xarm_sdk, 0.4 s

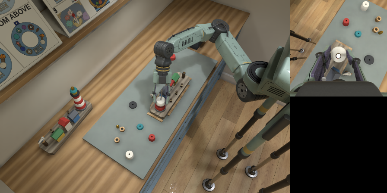R 575 203 122, -24 42 -87, 86 50 0, 46. Base. Camera 320 730 977, 32 -48 -82, -84 -54 -1
arm.set_servo_cartesian([575.4, 202.6, 122.2, 180.0, -29.1, 120.1])
arm.set_gripper_position(324)
base.move(0.0, 0.0, 0.0)

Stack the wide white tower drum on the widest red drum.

arm.set_servo_cartesian([575.2, 202.6, 103.4, 179.9, -29.1, 120.2])
arm.set_gripper_position(404)
base.move(-0.1, 0.1, 0.0)
